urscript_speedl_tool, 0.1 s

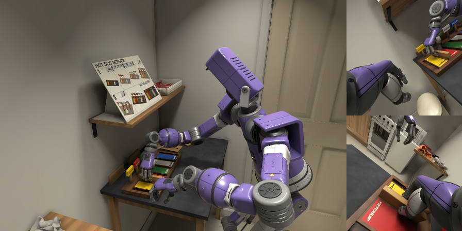R -142 738 1027, 0 100 -2, -26 -2 -97, 12, tips 15 31 125, 22 58 126, 4 58 126, -13 57 122. L -62 650 758, -23 97 11, 88 26 -39, 25, tips 15 -27 124, 21 -67 125, 4 -67 126, -13 -67 122. Base. Camera 792, -1 34 94, 100 2 0

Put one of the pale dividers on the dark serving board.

speedl(in_tool([0.000, 0.000, 0.000, 0.00, 0.00, 0.00]), a=5) # right
rq_move(215) # right
set_thumb([0.000, 0.000, 0.000]) # right
set_index([-0.003, 0.021, 0.005]) # right
set_middle([0.000, 0.015, 0.003]) # right
set_ring([-0.002, 0.016, 0.001]) # right
speedl(in_tool([0.000, 0.000, 0.000, 0.00, 0.00, 0.00]), a=5) # left
rq_move(188) # left
set_thumb([0.000, 0.000, 0.000]) # left
set_index([0.000, 0.000, 0.000]) # left
set_middle([0.000, 0.000, 0.000]) # left
set_ring([0.000, 0.000, 0.000]) # left
set_base([0.000, 0.000, 0.00])
